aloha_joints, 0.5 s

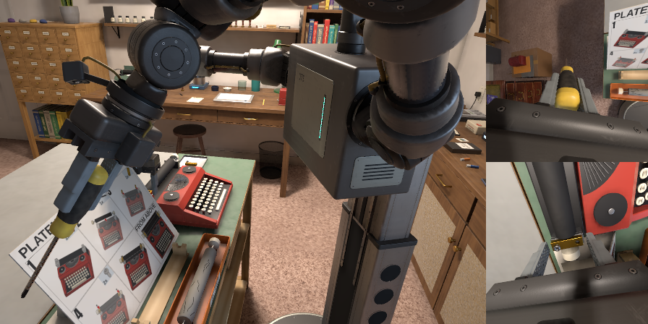R joints 94 29 -115 89 -67 4 80, 558 -255 923, 0 0 -100, -94 34 0, 64. L joints 141 38 -125 118 -71 -1 126, 564 321 1246, 56 15 -82, -48 -74 -47, 29. Torso joints 804. Base. Camera 437 704 1472, -19 -88 -44, -98 20 2
[2.465, 0.657, -2.178, 2.067, -1.237, -0.025, 2.191, 0.26, 1.636, 0.507, -2.010, 1.554, -1.162, 0.064, 1.399, 0.58, 0.804, 0.000, 0.000, 0.000]

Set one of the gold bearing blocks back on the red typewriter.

[2.467, 0.657, -2.178, 2.070, -1.238, -0.025, 2.193, 0.00, 1.678, 0.523, -1.992, 1.590, -1.198, 0.086, 1.415, 0.62, 0.804, 0.000, 0.000, 0.000]
